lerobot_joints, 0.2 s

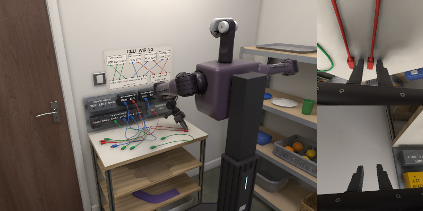R joints 78 102 -100 126 -19 -15 89, 486 -365 212, 75 15 -65, -19 98 0, 26. L joints 71 0 -104 47 -65 28 2, 456 -64 16, -39 -37 -84, 70 -72 0, 25. Torso joints 787. Base. Camera -778 851 792, 81 -45 -36, -49 -87 -2
{"right_j1.pos": 77.8, "right_j2.pos": 102.4, "right_j3.pos": -100.2, "right_j4.pos": 126.3, "right_j5.pos": -19.2, "right_j6.pos": -15.0, "right_j7.pos": 88.6, "right_grip.pos": 23, "left_j1.pos": 70.8, "left_j2.pos": 0.3, "left_j3.pos": -104.3, "left_j4.pos": 46.6, "left_j5.pos": -65.3, "left_j6.pos": 28.0, "left_j7.pos": 2.3, "left_grip.pos": 22, "t1.pos": 786.5, "forward.pos": 0.0, "left.pos": 0.0, "turn_left.pos": 0.0}

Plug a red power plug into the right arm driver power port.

{"right_j1.pos": 77.8, "right_j2.pos": 102.4, "right_j3.pos": -100.2, "right_j4.pos": 126.3, "right_j5.pos": -19.2, "right_j6.pos": -15.0, "right_j7.pos": 88.6, "right_grip.pos": 23, "left_j1.pos": 70.8, "left_j2.pos": 0.3, "left_j3.pos": -104.2, "left_j4.pos": 46.8, "left_j5.pos": -65.3, "left_j6.pos": 27.9, "left_j7.pos": 2.4, "left_grip.pos": 0, "t1.pos": 786.5, "forward.pos": 0.0, "left.pos": 0.0, "turn_left.pos": 0.0}
